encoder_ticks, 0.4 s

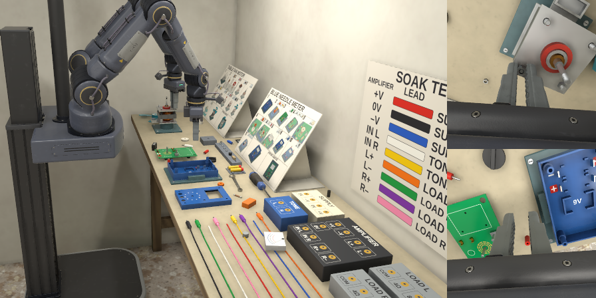R joints -4 40 6 110 -38 40 52, 434 -149 115, 0 0 -100, -21 -98 0, 16. L joints -31 50 -62 107 36 43 158, 439 292 121, -1 0 -100, -36 93 0, 9. Torso joints 575. Base. Camera 44 -1730 646, 28 90 -34, 96 -29 3
2006,2498,2115,3296,1613,2509,2640,16,1692,2623,1344,3261,2458,2537,3848,9,575,0,0,2048

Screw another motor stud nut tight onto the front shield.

2006,2498,2115,3296,1614,2509,2640,16,1709,2608,1376,3262,2425,2517,3751,0,575,0,0,2048
